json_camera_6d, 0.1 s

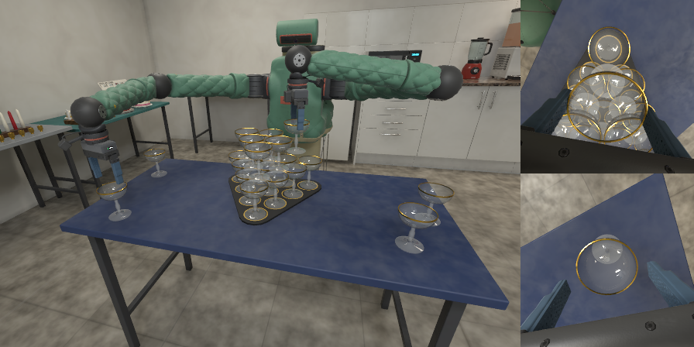R -494 11 851, 3 91 42, -88 -17 44, 102. L 131 -180 939, 3 91 42, 10 41 -91, 91. Base. Camera 1220, -3 -91 -42
{"right": {"position": [-0.494, 0.011, 0.851], "rotation": [-0.475, 0.380, -0.793, -0.879, -0.172, 0.444], "gripper": 0.102}, "left": {"position": [0.131, -0.180, 0.939], "rotation": [0.994, -0.073, 0.077, 0.101, 0.412, -0.906], "gripper": 0.091}, "base": [0.000, 0.000, 0.000]}

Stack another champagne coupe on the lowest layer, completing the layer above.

{"right": {"position": [-0.492, 0.011, 0.850], "rotation": [-0.475, 0.380, -0.794, -0.879, -0.172, 0.444], "gripper": 0.102}, "left": {"position": [0.133, -0.180, 0.939], "rotation": [0.994, -0.073, 0.077, 0.101, 0.412, -0.906], "gripper": 0.086}, "base": [0.000, 0.000, 0.000]}
